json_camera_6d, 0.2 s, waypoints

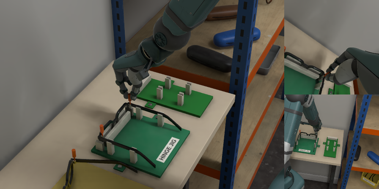R -29 0 1132, 3 79 62, -75 -39 53, 0, tips 12 39 124, 19 55 126, 6 45 69. Camera 775, -3 -79 -62
{"arm": {"position": [-0.029, 0.000, 1.132], "rotation": [-0.659, 0.479, -0.580, -0.752, -0.390, 0.531], "gripper": 0.000, "thumb": [0.012, 0.039, 0.124], "index": [0.019, 0.055, 0.126], "middle": [0.006, 0.045, 0.069]}}

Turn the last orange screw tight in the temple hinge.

{"arm": {"position": [-0.029, 0.000, 1.132], "rotation": [-0.660, 0.481, -0.578, -0.751, -0.391, 0.533], "gripper": 0.000, "thumb": [0.021, 0.055, 0.118], "index": [0.019, 0.040, 0.120], "middle": [0.006, 0.045, 0.069]}}
